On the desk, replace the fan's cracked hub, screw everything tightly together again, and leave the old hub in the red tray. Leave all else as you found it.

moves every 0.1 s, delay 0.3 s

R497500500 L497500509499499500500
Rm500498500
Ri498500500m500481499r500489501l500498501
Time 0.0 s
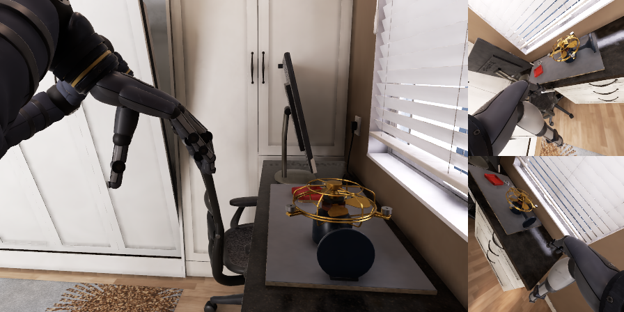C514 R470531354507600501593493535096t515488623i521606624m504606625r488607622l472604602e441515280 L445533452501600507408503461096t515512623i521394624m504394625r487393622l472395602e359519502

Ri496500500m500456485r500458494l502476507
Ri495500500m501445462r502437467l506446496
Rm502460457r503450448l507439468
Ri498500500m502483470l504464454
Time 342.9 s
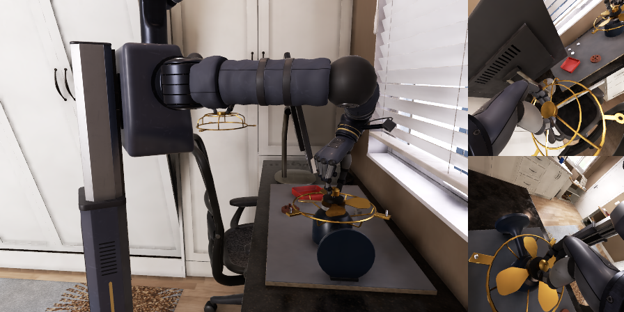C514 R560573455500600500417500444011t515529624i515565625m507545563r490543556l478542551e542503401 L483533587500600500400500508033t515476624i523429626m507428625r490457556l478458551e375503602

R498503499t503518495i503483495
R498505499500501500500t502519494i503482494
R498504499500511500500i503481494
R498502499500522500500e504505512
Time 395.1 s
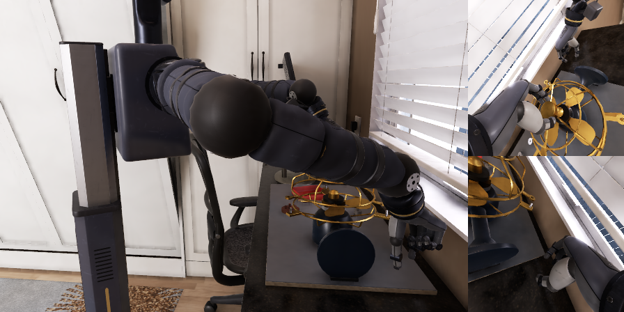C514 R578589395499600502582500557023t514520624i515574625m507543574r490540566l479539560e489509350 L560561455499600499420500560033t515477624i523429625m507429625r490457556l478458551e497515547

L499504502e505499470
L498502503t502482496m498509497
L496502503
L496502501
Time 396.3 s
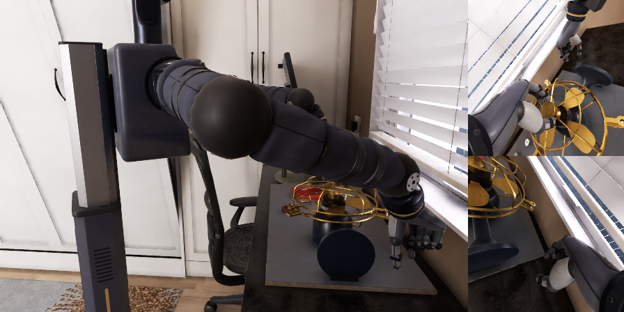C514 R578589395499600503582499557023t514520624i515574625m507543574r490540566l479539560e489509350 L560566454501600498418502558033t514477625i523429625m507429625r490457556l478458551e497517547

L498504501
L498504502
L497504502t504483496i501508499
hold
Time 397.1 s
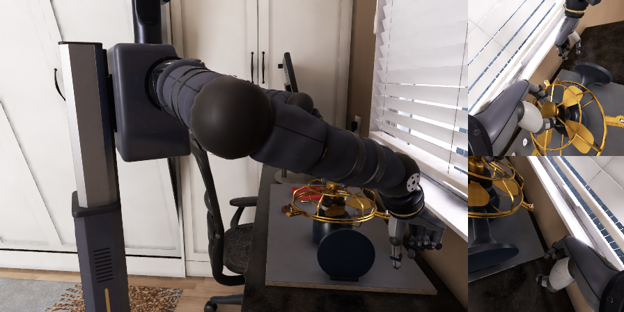C514 R578589395499600503582499557023t514520624i515574625m507543574r490540566l479539560e489509350 L560568454502600498418503558033t515477625i523429626m507429625r490457556l478458551e496518547

R496501502497499500500t501505499i500496499l500500499 Lt501495500i500502500m499502500
Rt501501500i500499500l500501500 Lt500501500i500499500m500499500
Lt500502500i500498500m500498500
Lt500503500i500497500m500497500
Rt500499500 Lt500504500i500496500m500496500
Lt500510500i500490500m500488500r500500503l500500502
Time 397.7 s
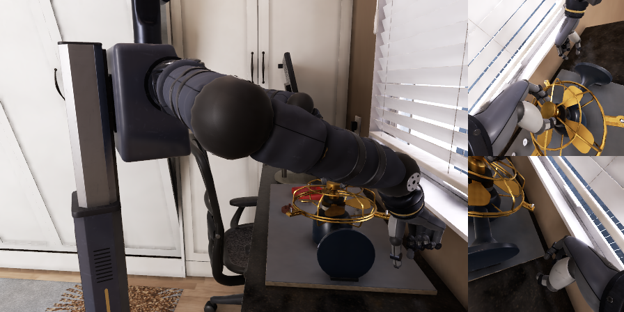C514 R578589395499600502581500558020t515523624i515572625m507543574r490540566l479539560e489509350 L560568454502600498418503558036t515479625i523428625m507428625r490457556l478458551e496518548

Rl500499500 Lt500508500m499488500r500501504l500501503
Lm499495500l501503504
Li501499500r500502506l501502505
Lm500502500r500501504l500500503
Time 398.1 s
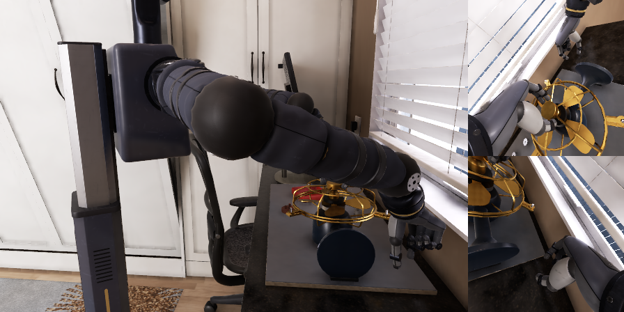C514 R578589395499600502581500558021t515521624i515572625m507543574r490540566l479540560e489509350 L560568455502600498418503557051t515486625i523421626m507419625r490457558l478458552e496518548

R496501501497500499500 Lr500500503l500500503
Lr500500502
R497498505 Lm500501500
R498495510498498500500 Ll500500501
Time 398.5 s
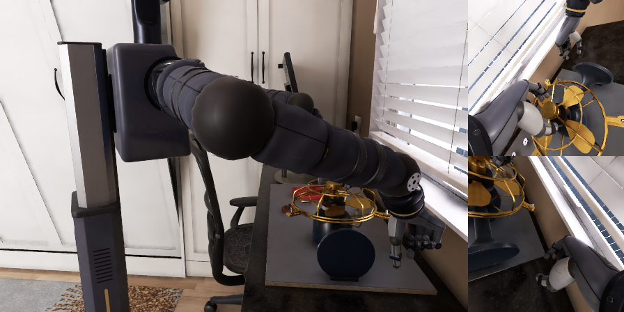C514 R578589395499600502581500559021t515521624i515572625m507543574r490540566l479539560e489509350 L560568455502600498418503557057t515489625i524418625m506417625r490459563l479461557e496518548

R500489519498495500500 L497496501r500501501
R502482528498493501500 L497491501501500500500
R504476537498491501500 L497485501
R506473543498490500500 L495481502500501501500
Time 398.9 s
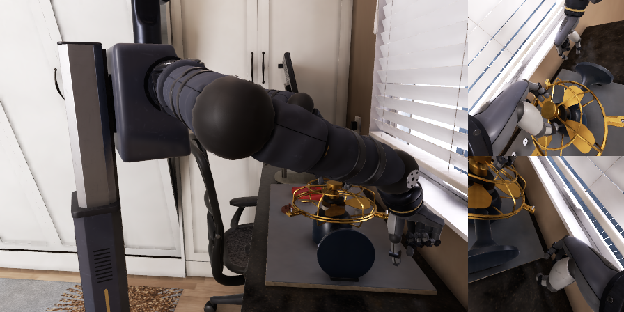C514 R578587398500600502579499561022t515521624i515572625m507543574r490540566l479539560e491509350 L560568455502600498418503557056t515489625i524418625m506418625r490459565l478461559e496518548

R507474547499489500500 L491483509500500501500
R506478551499490501500 L486488518501499501500
R506485555500492501500 L480491530501498501500e502491496
R506492558500493501500 L476492539500497500500e499491507
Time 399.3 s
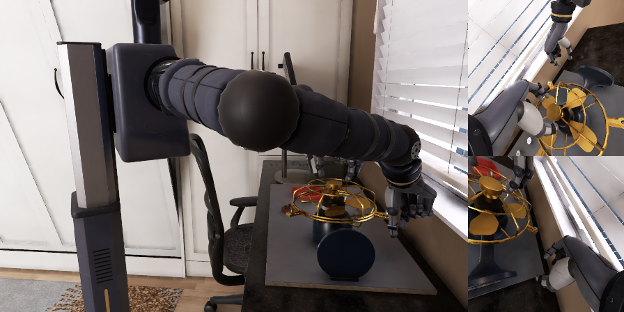C514 R581577411500600501571500571022t515521624i515572625m507543574r490540566l479539560e498507353 L560562455501600499418501557056t515489625i524418625m506418625r490460566l478461559e497515548

R506497559500494502500 L474492546500495500500e496494513
R505499560500495502500 L473492549500494501500e495495513
R505501559501495502500 L473492550500494501500e493494515
R505501557501495501500 L472492548501495500500e491492517
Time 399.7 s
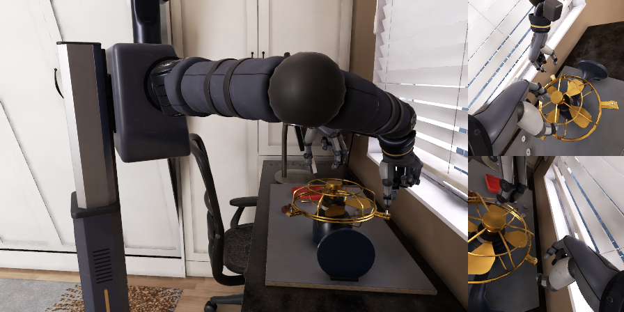C514 R586570432501600499559500581022t515521624i515572625m507543574r490540566l479539560e515501363 L553557466500600500416500554056t515489625i524418625m506418625r490460566l478461559e493512561

R505502555501495500500 L472492546501495500500e489493517
R505504551501494500500 L471491543501495500500e486494518
R504511545501495500500 L470490538501495501500e482494521
R502518539501496499500 L469489533502495501500e476494524
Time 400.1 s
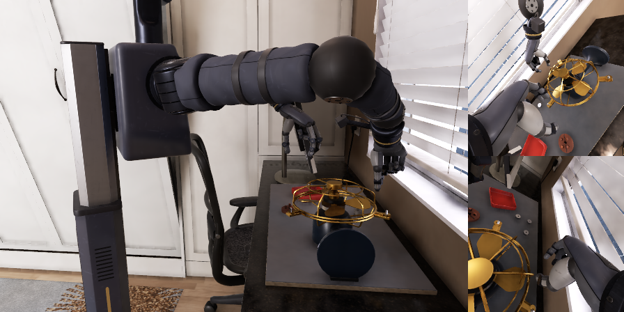C514 R590570459499600499551501586022t515521624i515572625m507543574r490540566l479539560e530496379 L541553489500600499412501547056t515489625i524418625m506418625r490460566l478461559e483510579

R502523533 L469487529502495500500
R503527536502499499500 L469487534502495500500
R503531545 L469491546501494501500
R503532552499499499500e514536571 L471493553500494501500e451497528
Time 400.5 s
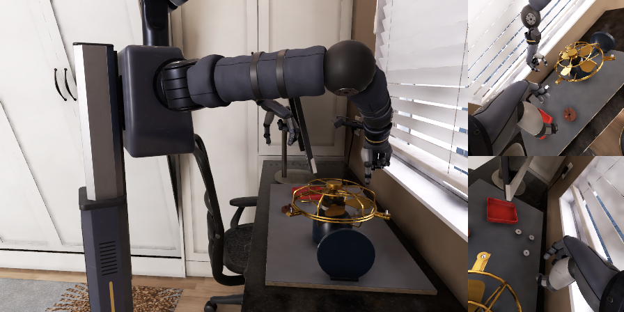C514 R594576484499600498544502590022t515521624i515572625m507543574r490540566l479539560e539499395 L530550512500600498408501539056t515489625i524418625m506418625r490460566l478461559e471506593

R503529549e508537569 L472492553499495501500
R501525541e502539564 L471491549500495501500
R500520527500500498500e497539555 L470490543501495500500
R499513518e495535550 L470489541501495500500
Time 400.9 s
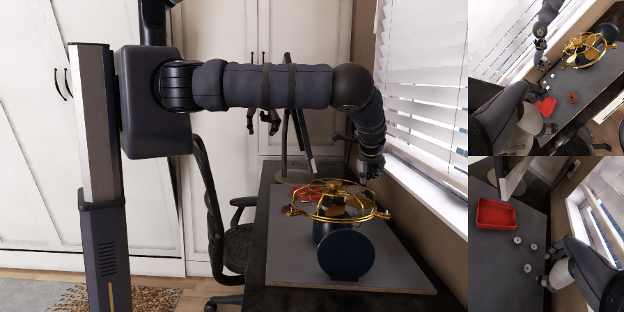C514 R597589501498600500543501590022t515521624i515572625m507543574r490540566l479539560e545506415 L517545529500600500405500531056t515489625i524418625m506418625r490460566l478461559e449504606

R498508513500499498500e493531542 L471490544500494500500
R492504513e493526535 L472491549500494500500
R489502509e494521530 L472492551500494501500
L472491548500494501500
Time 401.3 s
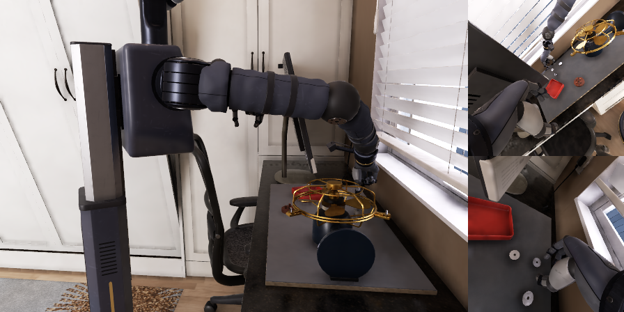C514 R601599515499600500543501590022t515521624i515572625m507543574r490540566l479539560e546515431 L505541550500600500403500524056t515489625i524418625m506418625r490460566l478461559e421503613

L473491542500495500500
L476492537500496500500
L481494531500497500500
L485496525500497500500
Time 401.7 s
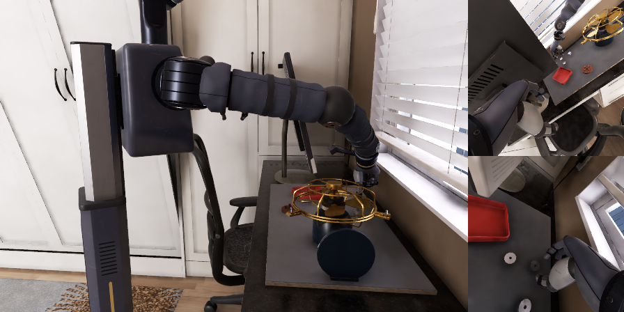C514 R603601518499600500544501590022t515521624i515572625m507543574r490540566l479539560e545517434 L494537571500600500401500515056t515489625i524418625m506418625r490460566l478461559e393503610

L489497518
L492498511
L495498505501499500500
R484497505 L497499501
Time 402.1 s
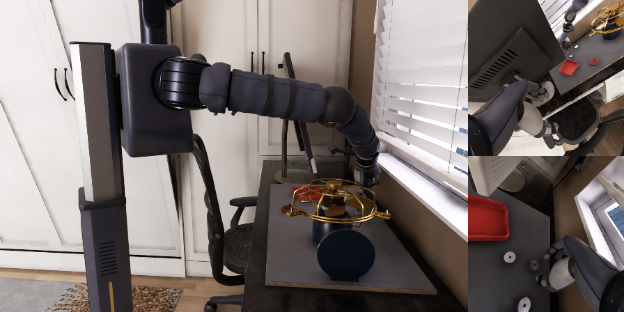C514 R603601517500600500544500590022t515521624i515572625m507543574r490540566l479539560e545517434 L485534586500600499400500509056t515489625i524418625m506418625r490460566l478461559e377503603

L498500500500500500500
hold
hold
hold
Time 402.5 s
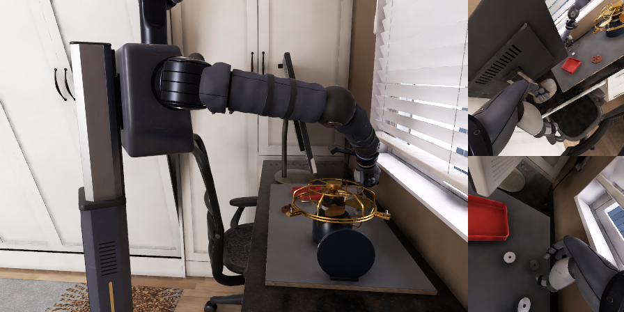C514 R603600517500600500544500590022t515521624i515572625m507543574r490540566l479539560e545517434 L484533588500600500400500508056t515489625i524418625m506418625r490460566l478461559e376503603

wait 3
R482501507
R479505508
R478509509
R480512508
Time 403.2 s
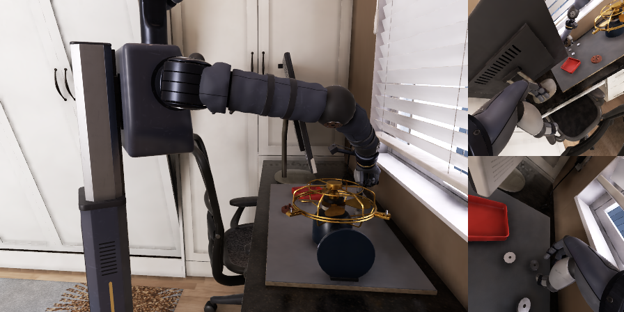C514 R603600517500600500544500590022t515521624i515572625m507543574r490540566l479539560e545517434 L484533588500600500400500509056t515489625i524418625m506418625r490460566l478461559e377503603

R483511505
R486506503
hold
R486498504
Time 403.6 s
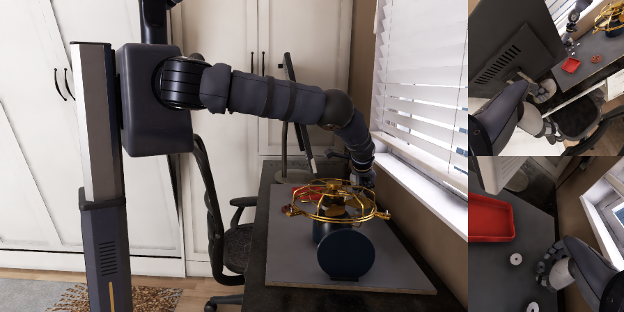C514 R600605519499600500543500590022t515521624i515572625m507543574r490540566l479539560e545519435 L484533588500600500400500509056t515489625i524418625m506418625r490460566l478461559e377503603

hold
hold
Rt500504500i500497500
Rt500512500i500489500
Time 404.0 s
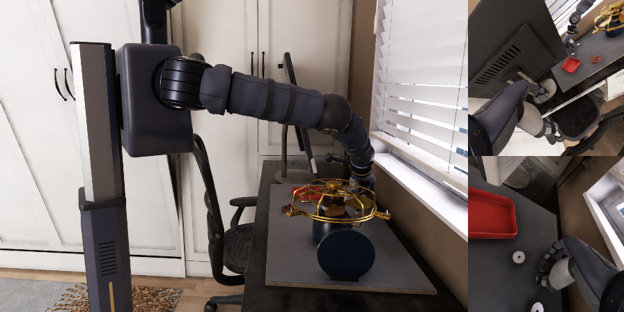C514 R600608519500600500543500590022t515521624i515572625m507543574r490540566l479539560e544521436 L484533588500600500400500509056t515489625i524418625m506418625r490460566l478461559e377503603

Ri500489500
Rt500503499i500496499
Rt500506498i501493498m500500498r500500498l500501498
Rt501511497i502490497m500500497r500500497l501500497
Rm500500497l501500497
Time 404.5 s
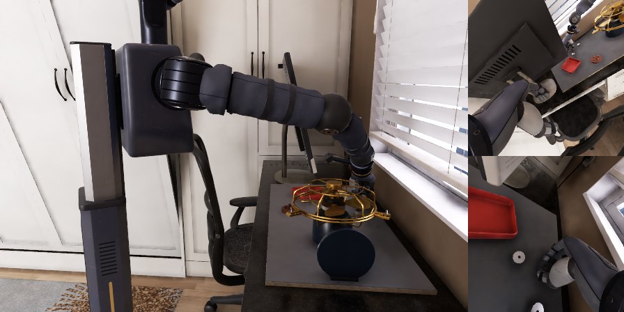C514 R600608519500600500543500590009t515530625i515565626m507543574r490540566l479539560e544521436 L484533588500600500400500509056t515489625i524418625m506418625r490460566l478461559e377503603

Rm500500497r500500497l501501497
Ri501490497m500500497r500500497l501500497
Rm500500497l500500498
Rm500500497r500500497l500500498
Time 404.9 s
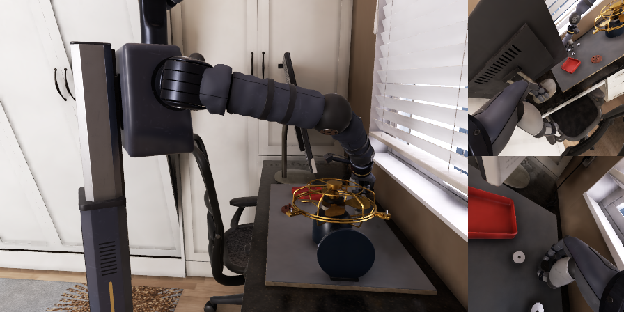C514 R600608519500600500543500590008t515530624i516564625m507544571r490540563l479539557e544521436 L484533588500600500400500509056t515489625i524418625m506418625r490460566l478461559e377503603

hold
Rm500500497r500501497l500501498
hold
R486495504m500500497r499501498l500501498
R486493504
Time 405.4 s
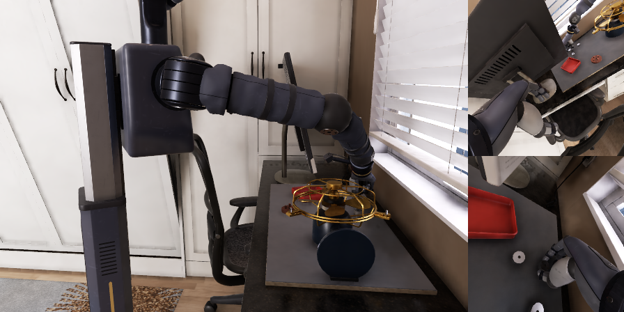C514 R600608519500600500543500590008t515530624i516564625m507544567r491540559l479540554e544521436 L484533588500600500400500509056t515489625i524418625m506418625r490460566l478461559e377503603

R486490504
R486485504m500501499r500502499l500501499
R487480504
R487482504
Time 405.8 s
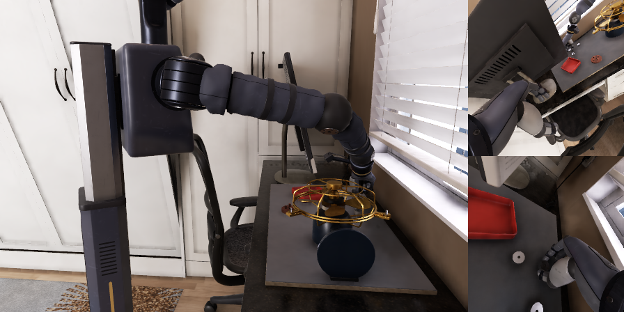C514 R600607519500600500543500590008t515530624i516564625m507544564r490541557l478541551e545520435 L484533588500600500400500509056t515489625i524418625m506418625r490460566l478461559e377503603

R487488504
R487493504
hold
hold
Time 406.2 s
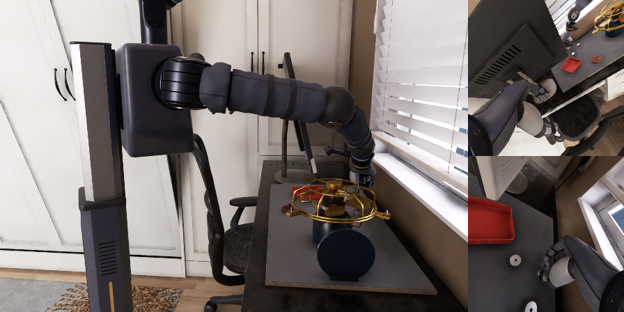C514 R599601519500600500543500590009t515530624i516564625m507545563r490543556l478542550e545516434 L484533588500600500400500509056t515489625i524418625m506418625r490460566l478461559e377503603

R488497503
hold
R488494500
R488491495
R489487486500496499500
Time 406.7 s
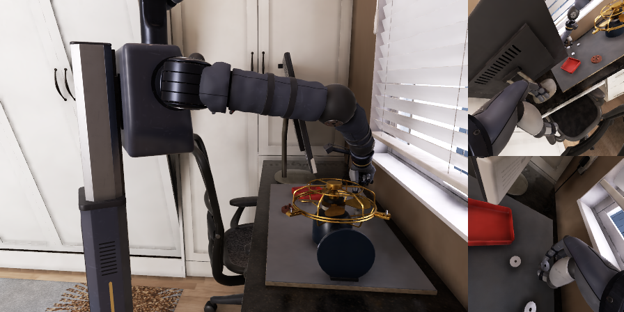C514 R599600519499600500543500590009t515530624i516564625m507545563r490543556l478542550e545516434 L484533588500600500400500509056t515489625i524418625m506418625r490460566l478461559e377503603

R490484477500494499500
R491480466500494500500e499504485
R491478458499493500500
R493476454499493500500
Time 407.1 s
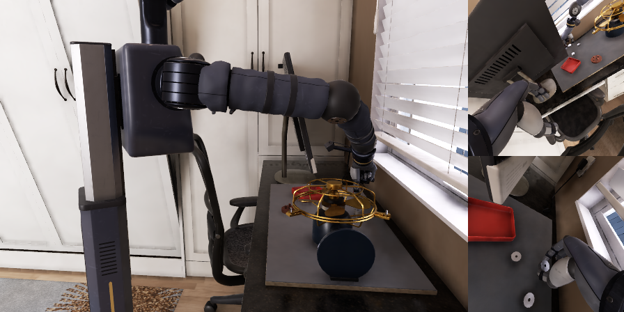C514 R599597514500600500541500591009t515530624i516564625m507545563r490543556l478542550e546514429 L484533588500600500400500509056t515489625i524418625m506418625r490460566l478461559e377503603

R493477452499493500500
R495477451499493500500
R496477451499493500500e494503483
R496477451500493500500e496502488
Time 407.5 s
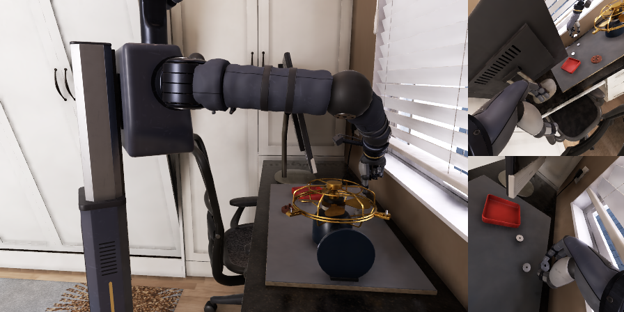C514 R598587496500600500532500595009t515530624i516564625m507545563r490543556l478542550e544509411 L484533588500600500400500509056t515489625i524418625m506418625r490460566l478461559e377503603

R497478451500493500500e495504489
R493483449499492501500e495504491
R489487449499491501500e494504491
R485491451500490500500e496503493
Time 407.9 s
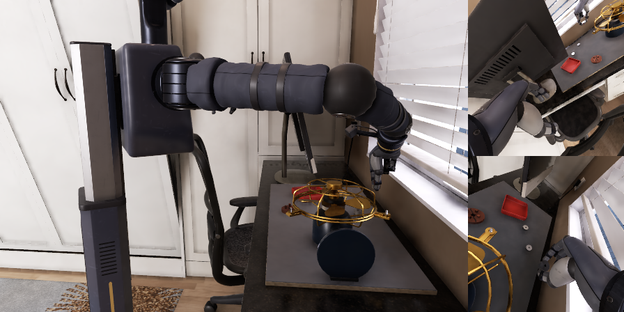C514 R597577475501600501522499598009t515530624i516564625m507545563r490543556l478542550e538507392 L484533588500600500400500509056t515489625i524418625m506418625r490460566l478461559e377503603

R481497453499489500500e496507495
R482499457499489500500t502511497e498506498
R482501462499491501500
R485501470500493501500
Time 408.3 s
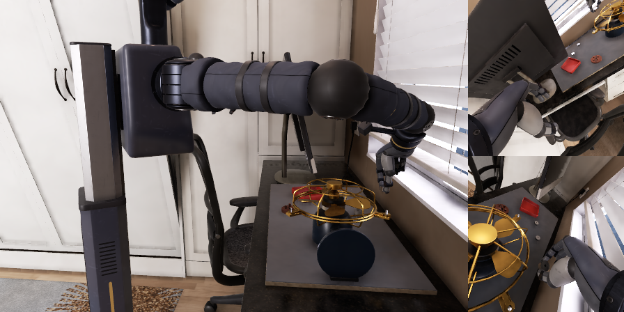C514 R592572451501600500505500600009t515530624i516564625m507545563r490543556l478542550e527507375 L484533588500600500400500509056t515489625i524418625m506418625r490460566l478461559e377503603

R489500477500494500500
R492501485499496500500
R494500491499498500500
R496500496
